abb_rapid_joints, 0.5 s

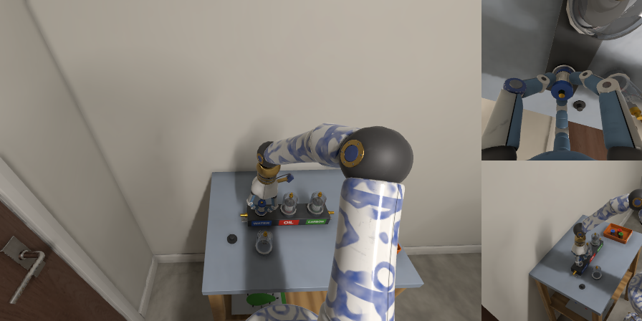R joints 20 38 35 102 -30 44 -138, 547 56 84, 8 2 -100, -97 21 -7, 23, tips 0 -18 146, 17 11 146, -18 10 146. Torso joints 577. Base. Camera 24 148 749, 76 -2 -66, -3 -100 0
MoveAbsJ [20.2,38.2,35.3,101.9,-29.7,44.3,-138.5], vmax, fine, tool0;
g_MoveTo 23.2;
Set_thumb [0.0,-18.0,146.0];
Set_index [17.3,10.7,146.4];
Set_middle [-17.7,10.4,146.4];
Set_torso [576.6];
Set_base [0.0,0.0,0.0];

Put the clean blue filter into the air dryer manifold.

MoveAbsJ [20.4,38.1,35.5,101.8,-29.7,44.6,-139.0], vmax, fine, tool0;
g_MoveTo 29.1;
Set_thumb [0.0,-21.6,146.2];
Set_index [20.6,12.3,146.2];
Set_middle [-20.2,12.2,146.4];
Set_base [0.0,-0.1,0.0];
